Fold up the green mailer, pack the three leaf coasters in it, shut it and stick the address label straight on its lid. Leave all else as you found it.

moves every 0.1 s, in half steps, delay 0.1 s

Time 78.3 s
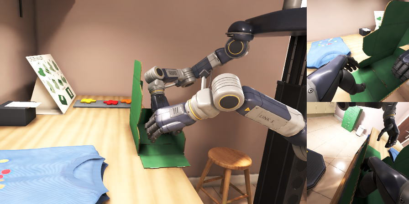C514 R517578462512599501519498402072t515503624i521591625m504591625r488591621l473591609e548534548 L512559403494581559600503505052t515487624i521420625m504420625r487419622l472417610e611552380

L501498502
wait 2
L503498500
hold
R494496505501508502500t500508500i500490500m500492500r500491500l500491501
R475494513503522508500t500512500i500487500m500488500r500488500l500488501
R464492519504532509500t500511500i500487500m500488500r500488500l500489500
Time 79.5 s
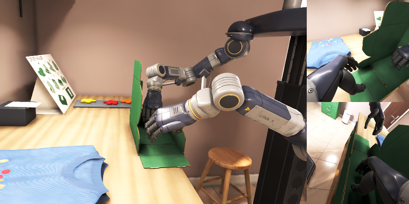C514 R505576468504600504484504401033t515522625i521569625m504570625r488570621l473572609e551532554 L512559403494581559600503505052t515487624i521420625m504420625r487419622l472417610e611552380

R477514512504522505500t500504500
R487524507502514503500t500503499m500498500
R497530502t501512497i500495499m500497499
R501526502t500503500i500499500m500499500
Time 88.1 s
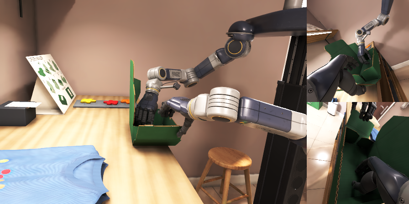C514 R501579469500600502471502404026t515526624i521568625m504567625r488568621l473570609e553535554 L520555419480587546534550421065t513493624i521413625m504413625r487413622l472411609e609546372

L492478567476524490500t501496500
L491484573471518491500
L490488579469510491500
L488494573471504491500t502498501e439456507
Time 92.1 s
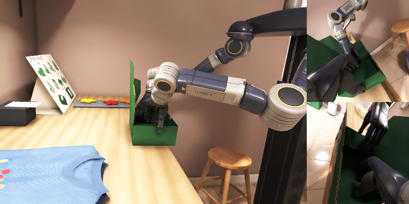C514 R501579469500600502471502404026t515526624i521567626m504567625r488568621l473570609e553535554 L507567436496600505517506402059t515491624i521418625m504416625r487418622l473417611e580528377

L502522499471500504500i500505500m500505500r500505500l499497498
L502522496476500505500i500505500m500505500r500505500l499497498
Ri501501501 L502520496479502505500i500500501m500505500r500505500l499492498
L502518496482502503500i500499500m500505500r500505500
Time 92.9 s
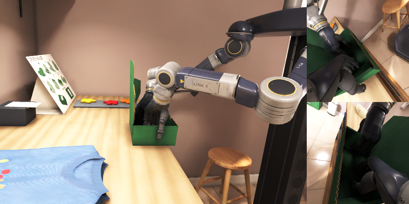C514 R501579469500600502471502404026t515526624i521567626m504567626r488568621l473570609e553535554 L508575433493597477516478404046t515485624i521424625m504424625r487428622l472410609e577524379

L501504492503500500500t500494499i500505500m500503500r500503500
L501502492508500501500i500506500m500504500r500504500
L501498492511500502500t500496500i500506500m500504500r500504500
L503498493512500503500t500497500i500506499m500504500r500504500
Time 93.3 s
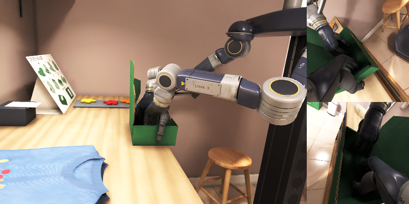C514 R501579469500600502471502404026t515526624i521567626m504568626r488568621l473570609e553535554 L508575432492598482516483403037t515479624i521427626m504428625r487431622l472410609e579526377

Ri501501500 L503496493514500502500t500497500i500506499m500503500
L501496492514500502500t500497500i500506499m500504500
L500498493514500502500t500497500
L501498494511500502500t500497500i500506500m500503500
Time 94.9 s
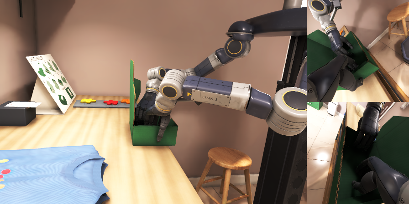C514 R501579469500600502471502404026t515526624i521568625m504567625r488568621l473570609e553535554 L508575431490599499516500401021t515469623i521434626m504434626r487435621l472410609e584531375

Lt501489496i500513496
Lt501488496m500507497
Lt501487496i499514496r500503499l500502500
Lt502486496m500508497
Lt502485495i499515495
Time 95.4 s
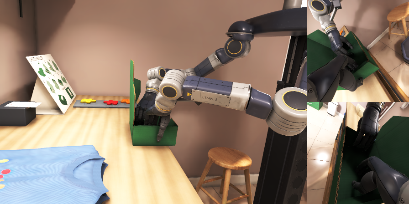C514 R501579469500600502471502404026t515526624i521567626m504567625r488568621l473570609e553535554 L508575431490599499516500401020t516469623i521434626m504434625r487435621l472412609e584531375

Lt502484494l500502500
Lt502483494i499516495
Lt502482494m501508497
Lt502481493i500517495m501509497l500502500
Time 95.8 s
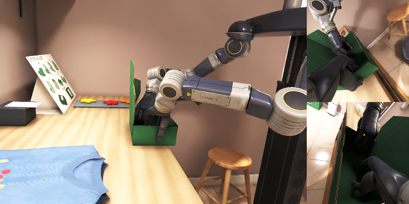C514 R501579469500600502471502404026t515526624i521567626m504567625r488568621l473570609e553535554 L508575431490599499516500401019t516468623i521434625m504434625r487436621l472415609e584531375

Lt502480492i500517494
Lt502479492i500518494r501503499l500502500
Ri501500500 Lt502478491l500502500
Lt503475490i499521493m500512496
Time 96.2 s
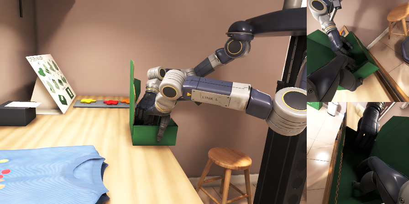C514 R501579469500600502471502404026t515526624i521567626m504567625r488568621l473570609e553535554 L508575431490599499516500401017t516468622i522435625m504435625r488436621l472417609e584531375

hold
Lt503474489i498521493m500511496r500502500l500502500
Lt503473488i498519493m501510497r500502500
Lt503475488i498517493m501508497l500502500
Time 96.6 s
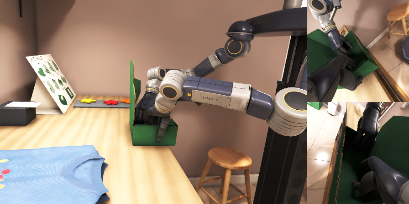C514 R501579469500600502471502404025t515526624i521566625m504566625r488568621l473570609e553535554 L509576430490599498516500401004t516462621i521443624m504442623r488439620l472419609e585531375

Rm499502501 Lt503474488i499518493m500509497r500502500l500502500
Lt503472486i500519492m500510496r500502500l500502500
Ri500502502
Lt503470485i496520491m501511496r500502499l500502500
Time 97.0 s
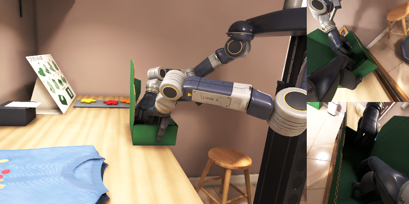C514 R501579469500600502471502404025t515526624i521566625m504566625r488568621l473570609e553535554 L508575430490599498516500401003t517462622i526444625m504443624r488441620l472422609e585531375

Ri500503502m500503501 L503500500500500500500
Lt502469484r500502500l500503500
Ri501504501
hold
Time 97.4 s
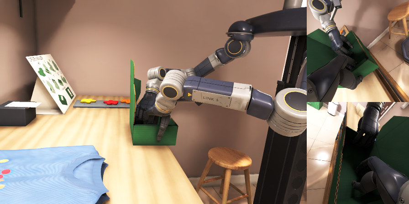C514 R501579469500600502472502404026t515526624i521566625m504568625r488568621l473570609e553535554 L508575430489599498517500401003t517462622i526445625m504444625r488442620l472425609e585531375

Ri501504501 Li494520491r500502499l501503500
hold
Ri501505502
Li501519491l500502500
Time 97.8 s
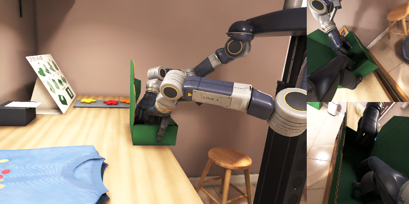C514 R501579469500600502471502404026t515526624i521566625m504568625r488568621l473570609e553535554 L509575430490599499516500401003t515462622i517444625m504444625r488443620l473427609e585531375

Rm500500501 Lt503480492i502513495m500506497r500501500l500501500
Ri501505501 Lt501497499i500502499m500501499r500501500l500499500
Lt499501500i498499500m500499500r500499500l500498500
Ri501506501 Lt500502500i499497500m500497500r500497500l500496500
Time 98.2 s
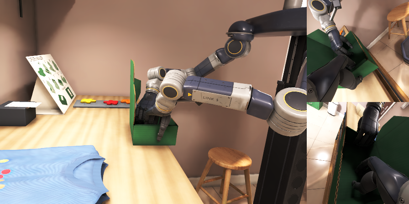C514 R501579469500600502472502404026t515526624i521566625m504568625r488568621l473570609e553534554 L509575430490599499516500401006t516464623i519444625m504443625r488443620l473428609e585531375

Lt500503500i499497500m500496500r500496500l500495500
Lt500505500i499493500m500493500r500494500l500494500
Lt499507501i501493500m500494500r500495501l500498500
Ri500507502m500499501 Lt499504501i502495500r500496501l500502500
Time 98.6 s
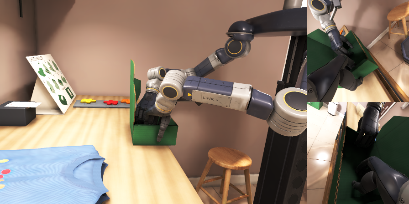C514 R501579469500600502472502404026t515526624i521566625m504568625r488568621l473570609e553535554 L508575430489599498516500401018t516469623i518436625m504436625r488436621l472421609e585531375

L501500502i502498500l500505500
Lt500501501l500506500
Li501500500r500499500l500506500
Ri501508501m501499500 L503502498l500505500
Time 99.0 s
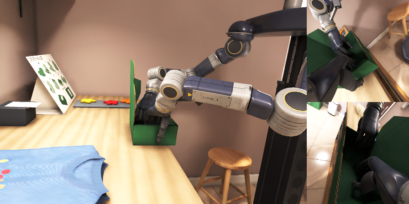C514 R501579469500600502472502404026t515526624i521566625m504568626r488568621l473570609e553535554 L509575430489599498516500401022t515472624i520435625m504435625r488434621l472427609e585531375

L503488498500500497500
L502450499501500492500l500502500
L498424501503500490500
Ri500508502m500499501 L497426500508500494500e481466491
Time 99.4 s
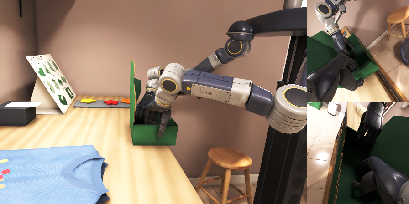C514 R501579469500600503472503404026t515526624i521567625m504568625r488568621l473570609e553534554 L509566430494600499516501401023t515472624i521435625m504435625r488434621l472432609e582527374

L498442501518500497500
Ri500508502 L495468504527500500500
L493490507534500503500
Rm500498501 L494498509538498505500
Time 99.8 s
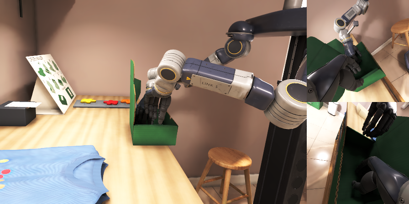C514 R501579469500600503472502404026t515526624i521567625m504568625r488568621l473570609e553535554 L508558431494599515516516403023t515472624i521435625m504435625r488434621l472432609e582526373

Ri501509503 L495498511538498505500
L494498512536498506500
L494498512536498506500
L494500512535500504500
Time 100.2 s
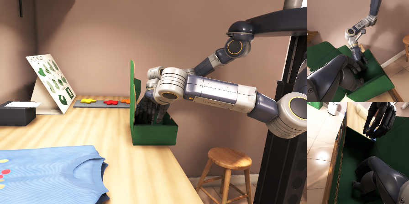C514 R501579469500600502472502404026t515526624i521566626m504567626r488568621l473570609e553535554 L506556435490588546516547413023t515472624i521435625m504435625r488434621l472432609e587535377

Ri501510501 L494500509530500503500
Rm500499500 L496500505517500503500
hold
hold
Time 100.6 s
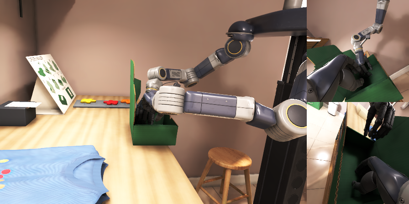C514 R501579469500600503472502404026t515526624i521567625m504567625r488568621l473570609e553535554 L506556437488581558515559421023t515472624i521435625m504435625r488434621l472432609e587538380

Ri501510502 L502512499499498498500
L500522497
L500526497e500500500
Ri501511502 L502524499
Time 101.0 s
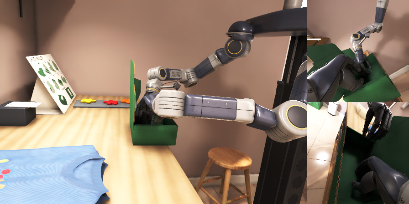C514 R501579469500600503472502404026t515526624i521567625m504567625r488568621l473570609e553535554 L506559436488581557516559421023t515472624i521435625m504435625r488434621l472432609e588539380

L502524499500500500500
Rm499500500 L500530500
L500526500t500508501
Lt499513502
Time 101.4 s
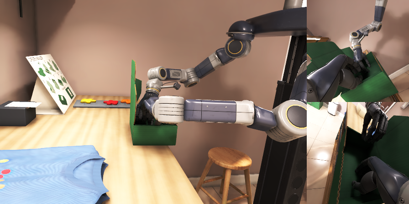C514 R501579469500600503472503404026t515526624i521568625m503567625r488568621l473570609e553534554 L506562436488581558516559421012t516462622i521435625m504435625r488434621l472432609e588539381

Lt499516503
Rm501500500 Lt499518503
Ri501509502 Lt499520504
Lt499522504
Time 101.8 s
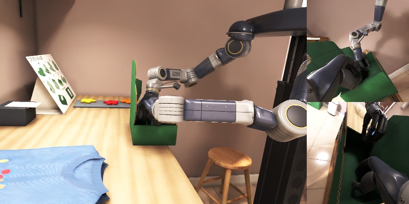C514 R501579470500600502471502404026t515526624i521568625m504567625r488568621l473570609e553534554 L506562436488581557516559420014t516463622i521435625m504435625r488434621l472432609e588539381

Lt499523503
Lt499523503
Ri501508502 Lt499524502
Lt499525502
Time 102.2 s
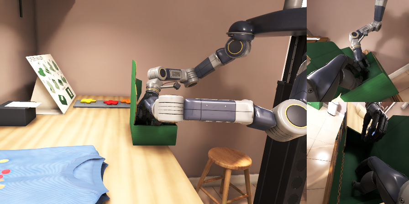C514 R501579470500600502471502404027t515526624i521569626m504567625r488568621l473570609e553534554 L506562437488581557516558420017t515466623i521435625m504435625r488434621l472432609e588539381

Lt499526502
Ri501507501 Lt499526502
Lt500526502
Lt500527502
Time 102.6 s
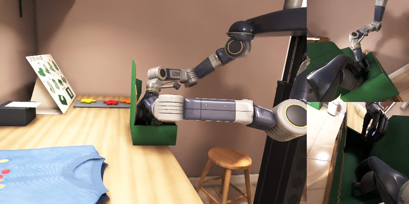C514 R501579470500600502471502404027t515526624i521569625m504567625r488568621l473570609e553535554 L506562437488581557516558420019t515468623i521435625m504435625r488434621l472432609e587539381

Ri501506502 Lt500528502
hold
Ri501505502m500501500 Lt500528501
Rt500495500i501511501m500506500r500506500l499505500 L501520492t500530500i500496500m500496500r500497500l500497500
Rt500492501i501515501m500508500r500508500l499508500 L503494490t501540497i500488500m500488500r500488500l500488500
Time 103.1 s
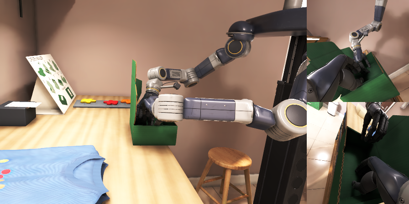C514 R501579470500600502471502404028t515525624i521569625m504569625r488569621l473571609e553535554 L506561438488581557516558420022t515471624i521434625m504434625r488433621l472431609e587539381

Ri501516501 L503470483t501544495i500486500m500486500r500488500l501488500
Ri500515501m500505500l500503500 L506462451495494496500t502537495r500490500l501490500
R504520499t500499500i500513501 L511470416489488495500t501526495r500495500e523486456
R503500498 L514482396484486495500t498518496l500498500e530482449
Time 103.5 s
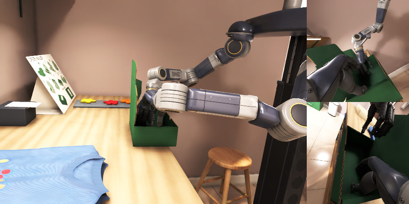C514 R501579469501600502472502404042t515519625i522576625m504576625r488575621l472578609e553535554 L507554428487584553521554418074t517509621i521420625m504420625r488420621l473418610e590537375

R504480485506498498500m499500500 L510482399481486494500t499487502e524478455
R503476453503494500500i500506500m500499500 L497480404480482492500t499478504e512468462
R502484432501490502500i499493499 L480474408480480492500t500479503e494454467
R502508442503492500500i499490499 L461468415480480492500t500488501e472440476
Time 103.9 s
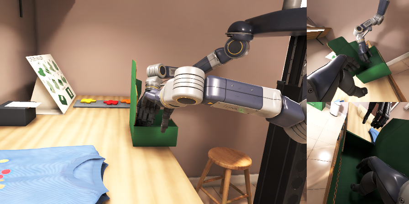C514 R501576460501600505476505403046t515519625i521584626m504575625r488575621l472578609e546531548 L505550406486591538534540415058t515492624i521420625m504420625r488419621l473417609e593530366

R501524464501496502500 L448466429480480492500
R502530486i500496500 L465478461486486495500
R503528498 L490492490t500499500
R504526505 L501500502
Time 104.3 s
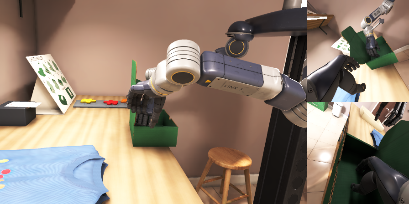C514 R501579455500600504478504403041t515519625i521574625m504575625r488576621l472578609e545532545 L497546395486595528544531416053t515488624i521420625m504420625r488419621l473417609e587521364

hold
Rm500501501
Ri501503501
hold
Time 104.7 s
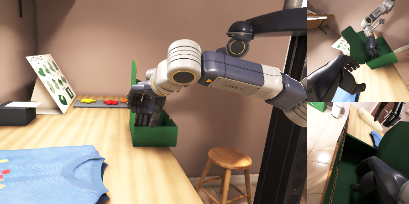C514 R501579455500600502478502403040t515519625i521573624m504574625r488576621l472578609e545533545 L498546395486595527544531416052t515487624i521420625m504420625r488419621l473417609e587521365

hold
Ri500505502m499502502 L473498500500498500500
L444496498500494500500
Rm499503502 L440496506500494500500
Ri501506502m499503501 L450496516498494501500
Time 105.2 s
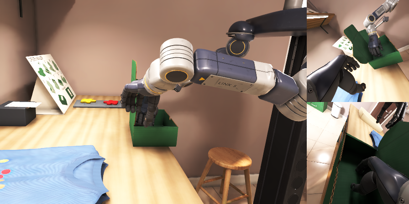C514 R501579455500600502478502403039t515519625i521573625m504574625r488576621l472578609e545533545 L490545395485595527546531417052t515487624i521420625m504420625r488419621l473417609e579516369

Rm499504501 L477496536
Ri501507501 L508498549
L537502535500500500500e535532480
Ri500508501 L556502516500502500500e546534472
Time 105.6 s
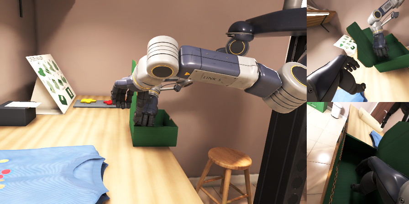C514 R501579455500600502478502403040t515519625i521573626m503575626r488576621l472578609e546533545 L486545402485595526548530417052t515487624i521420625m504420625r488419621l473417609e579517371

Rm500502501 L561506515502510499500e542532479
L556508523502518499500
L540504538500526500500
Ri501508501m501502501 L520500552500532500500i501499500
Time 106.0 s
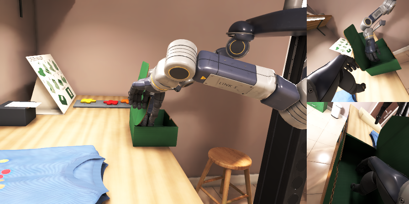C514 R501579455500600502478502403041t515519625i521573625m503575625r488576621l472578609e546533545 L500546407487595528540531414052t515487624i520421625m504420625r488419621l473417609e587524367

Ri501509501 L502494560502532499500
L489490560502528499500i502496500
Ri500510501 L489492540500516500500
L497496517i500499500m501494501
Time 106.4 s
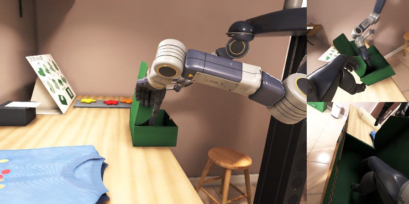C514 R501579455500600502477502403040t515519625i522573625m504575625r488576621l472578609e546533545 L501545417493595530523531408050t515487624i521420625m503425625r488419621l473417609e581521371

Ri500513502 L509492479501498502500m501492501
Rm500505502 L516486444504490502500i499501500e529502469
Ri500513501m500504501 L516474424507482503500m500496500e536500461
L513464429508482501500m499500500e534498468
